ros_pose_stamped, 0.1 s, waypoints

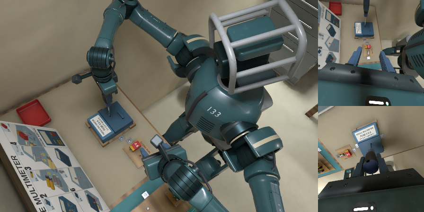R 407 -190 215, -1 0 -100, 15 -99 -1, 33. L 347 92 297, 1 -71 -71, -100 0 -1, 52. Base. Camera 496 311 970, -29 -44 -85, -91 41 10
right_pose: {position: {x: 0.4070, y: -0.1904, z: 0.2150}, orientation: {x: -0.997, y: -0.073, z: 0.004, w: 0.003}}
right_gripper: {position: 0.0329}
left_pose: {position: {x: 0.3466, y: 0.0916, z: 0.2968}, orientation: {x: 0.653, y: -0.653, z: 0.273, w: 0.268}}
left_gripper: {position: 0.0516}
base: {forward: 0.0000, left: 0.0000, turn_left: 0.000}

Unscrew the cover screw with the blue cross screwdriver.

right_pose: {position: {x: 0.4082, y: -0.1916, z: 0.2114}, orientation: {x: -0.902, y: -0.432, z: 0.000, w: 0.009}}
right_gripper: {position: 0.0003}
left_pose: {position: {x: 0.3470, y: 0.0905, z: 0.2961}, orientation: {x: 0.654, y: -0.653, z: 0.272, w: 0.268}}
base: {forward: 0.0001, left: -0.0003, turn_left: 0.001}
